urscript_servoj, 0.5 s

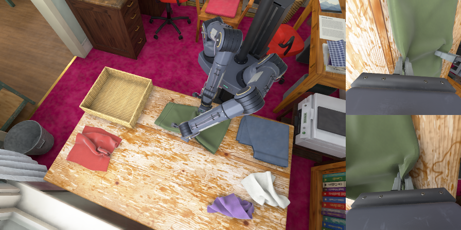R joints -55 75 -22 108 31 2 87, 377 61 775, 22 7 -97, -93 -29 -23, 7. L joints 2 69 12 65 -28 65 -50, 543 113 829, -25 -8 -97, -92 -28 26, 5. Torso joints 565. Base. Camera 814 311 1837, -25 -33 -91, -74 67 -4
servoj([-0.9615, 1.3098, -0.3811, 1.8803, 0.5488, 0.0294, 1.5269]) # right
rq_move(238) # right
servoj([0.0328, 1.2101, 0.2111, 1.1419, -0.4902, 1.1368, -0.8749]) # left
rq_move(243) # left
set_torso([0.565])
set_base([0.000, 0.000, 0.0000])

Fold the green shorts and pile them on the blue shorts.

servoj([-1.0624, 1.1811, -0.4570, 1.9469, 0.5580, 0.1260, 1.5370]) # right
rq_move(243) # right
servoj([0.0235, 1.1836, 0.2124, 1.1564, -0.4882, 1.1458, -0.8668]) # left
rq_move(245) # left
set_base([0.000, 0.000, -0.0005])
